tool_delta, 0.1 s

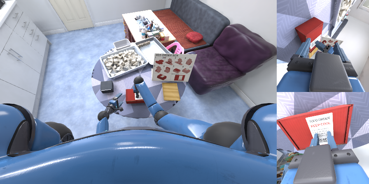R 4 807 407, 1 100 1, 100 -1 7, 30. L -153 734 325, 37 47 80, 0 -86 51, 80. Base. Head 0 62. Camera 897, 0 88 47, 100 0 0

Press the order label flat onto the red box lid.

R470500497500500500500 L500500499 B500500500
